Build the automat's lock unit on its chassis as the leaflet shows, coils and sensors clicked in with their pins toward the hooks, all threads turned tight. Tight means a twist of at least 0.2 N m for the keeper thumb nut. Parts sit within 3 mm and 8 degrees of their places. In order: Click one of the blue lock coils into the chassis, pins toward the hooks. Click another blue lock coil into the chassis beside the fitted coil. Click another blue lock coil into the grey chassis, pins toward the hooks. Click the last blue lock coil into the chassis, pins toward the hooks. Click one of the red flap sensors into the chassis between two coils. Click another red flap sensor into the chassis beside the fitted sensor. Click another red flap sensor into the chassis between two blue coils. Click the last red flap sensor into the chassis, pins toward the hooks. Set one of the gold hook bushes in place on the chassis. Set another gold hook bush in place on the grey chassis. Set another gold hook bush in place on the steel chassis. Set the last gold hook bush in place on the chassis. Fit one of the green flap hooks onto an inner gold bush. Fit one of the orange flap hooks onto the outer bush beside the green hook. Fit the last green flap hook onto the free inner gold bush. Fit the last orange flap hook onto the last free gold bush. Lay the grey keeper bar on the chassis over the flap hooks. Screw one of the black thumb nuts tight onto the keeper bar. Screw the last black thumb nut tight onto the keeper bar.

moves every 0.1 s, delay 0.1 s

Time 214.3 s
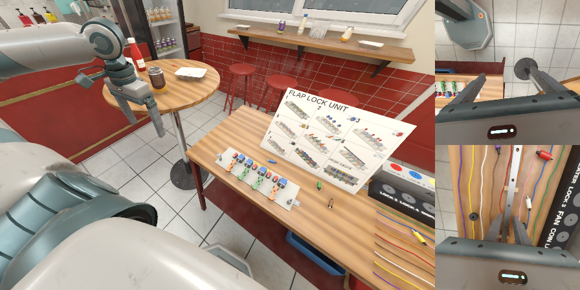C548 R713635223500600500562500579032e655553163 L437588348500600500412500547128e360529315

R498516500
R499512499
R499507500
R499503500
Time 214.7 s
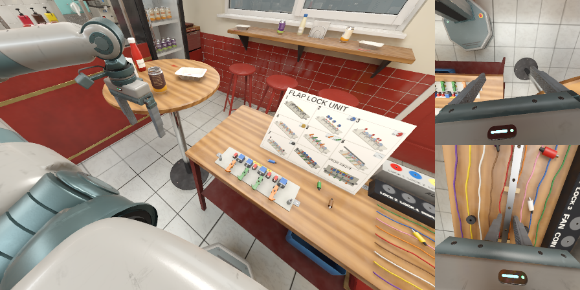C548 R713640223499600500562500579032e655553164 L437588348500600500412500547128e359529314

hold
hold
R499499499500500499468
hold
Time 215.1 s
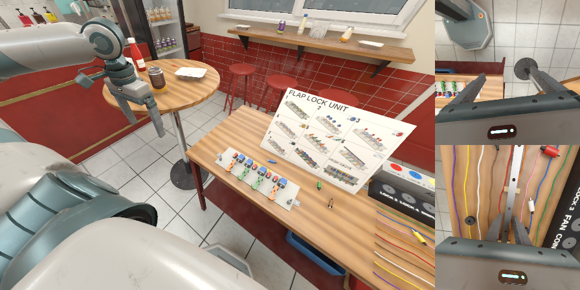C548 R712641223500600500562500579020e655554164 L437588348500600500412500547128e359529315

hold
R500499499500500500500
hold
hold
